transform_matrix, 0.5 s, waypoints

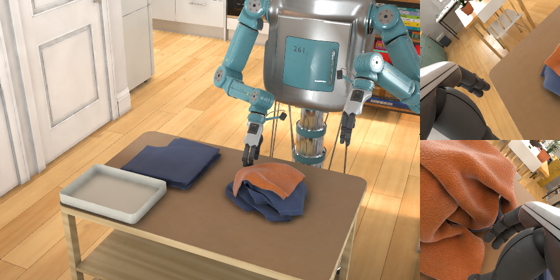R 439 -94 857, 0 0 -100, 100 0 0, 50, tips 15 14 124, 21 79 125, 4 79 125. L 474 230 1058, 0 0 -100, -100 0 0, 96, tips 15 12 123, 21 -106 124, 4 -106 125. Base. Camera 2005 471 1829, -80 -37 -47, -42 91 0
right matrix: 0.000 1.000 0.000 0.439 1.000 0.000 0.000 -0.094 0.000 0.000 -1.000 0.857; gripper: 0.050; thumb: 0.015 0.014 0.124; index: 0.021 0.079 0.125; middle: 0.004 0.079 0.125
left matrix: 0.000 -1.000 0.000 0.474 -1.000 0.000 0.000 0.230 0.000 0.000 -1.000 1.058; gripper: 0.096; thumb: 0.015 0.012 0.123; index: 0.021 -0.106 0.124; middle: 0.004 -0.106 0.125
base: 0.000 0.000 0.000

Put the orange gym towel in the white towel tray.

right matrix: 0.000 1.000 0.000 0.443 1.000 0.000 0.000 -0.091 0.000 0.000 -1.000 0.818
